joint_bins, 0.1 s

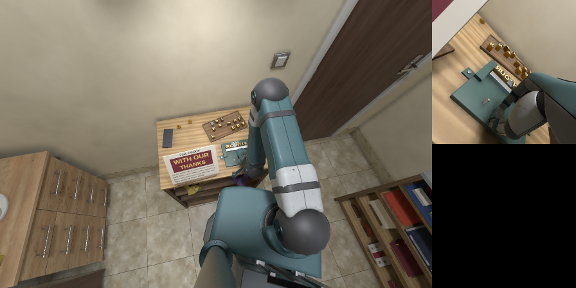R joints -22 72 131 -64 -4, 386 145 31, 8 -1 -100, 90 43 7, 9, tips 16 29 124, 16 61 125, 7 45 63. Torso joints 879. Base. Head 14 63. Camera 1 188 950, 44 11 -89, 24 -97 0

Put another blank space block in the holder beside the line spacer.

126 126 122 136 130 0 128 128 128 128 128 128 128 128 128 128 128 128 128 128 128
